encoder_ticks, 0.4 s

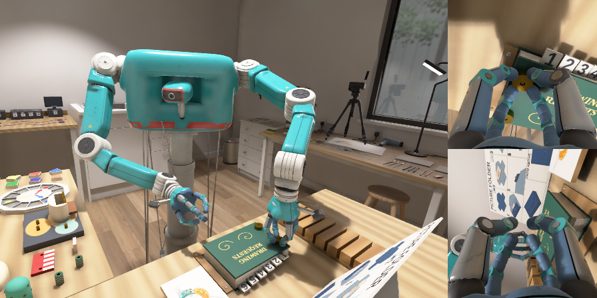R joints 29 12 -68 77 -73 -39 -31, 499 38 109, 88 48 -3, -33 55 -77, 20, tips 0 -17 123, 17 0 123, 0 17 123, -17 0 123. L joints 67 35 -86 57 88 -65 -143, 550 254 55, -1 0 -100, 100 4 -1, 20, tips 0 17 124, 17 0 123, 0 -17 123, -17 0 123. Torso joints 558. Base. Camera 1086 -28 477, -94 20 -29, 19 98 5
2374,2188,1274,2922,1220,1603,1694,20,0,-17,123,17,0,123,0,17,123,-17,0,123,2811,2448,1064,2692,3049,1311,425,20,0,17,124,17,0,123,0,-17,123,-17,0,123,558,0,0,2048

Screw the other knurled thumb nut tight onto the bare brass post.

2374,2188,1274,2923,1221,1603,1693,20,0,-17,123,17,0,123,0,16,123,-17,0,123,2810,2447,1068,2689,3047,1309,521,28,0,22,124,21,0,123,0,-21,124,-22,0,123,557,0,0,2048
